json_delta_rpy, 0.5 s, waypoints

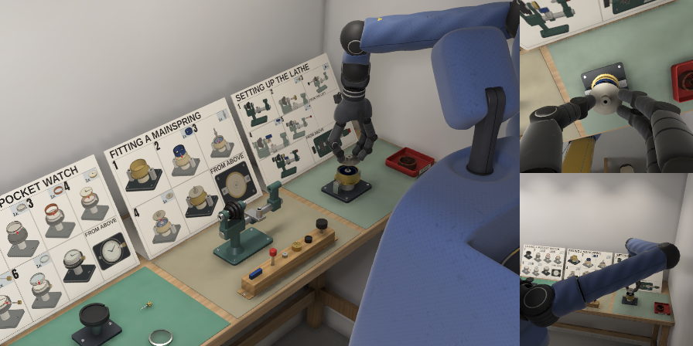R 780 -467 122, -1 0 -100, -22 -97 0, 35, tips 0 -29 176, 15 28 178, -15 29 178. Base. Camera -581 976 1269, 66 -54 -52, -63 -78 0

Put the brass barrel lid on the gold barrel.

{"arm": {"position": {"x": 2.5, "y": -1.1, "z": -1.7}, "rotation": {"roll": -0.8, "pitch": 0.2, "yaw": -0.1}, "grip": 0.13, "thumb": {"thumb_x": 0.0, "thumb_y": 13.7, "thumb_z": -4.5}, "index": {"index_x": 0.0, "index_y": -11.0, "index_z": -2.9}, "middle": {"middle_x": 0.0, "middle_y": -10.1, "middle_z": -2.6}}, "base": {"forward": -0.4, "left": 0.5, "turn_left": 0.0}}
